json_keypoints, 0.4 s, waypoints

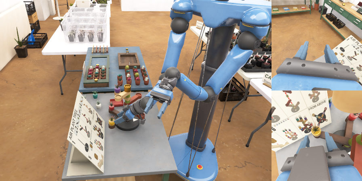R 622 -255 139, 35 -67 -65, -89 -46 0, 56. L 696 46 383, 85 15 -50, 17 -99 0, 56. Base. Camera 1343 476 989, -65 -54 -53, -65 76 2
{"right": {"points": [579.9, -173.8, 216.6, 655.8, -237.3, 138.8, 588.7, -272.2, 138.6]}, "left": {"points": [593.3, 28.0, 443.4, 702.1, 8.1, 383.3, 689.4, 82.9, 383.5]}, "base": [0.0, 0.0, 0.000]}

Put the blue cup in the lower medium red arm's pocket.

{"right": {"points": [641.0, -206.7, 285.7, 683.7, -276.5, 190.2, 608.3, -281.4, 189.9]}, "left": {"points": [593.6, 28.1, 443.0, 702.4, 8.2, 382.9, 689.7, 83.0, 383.0]}}
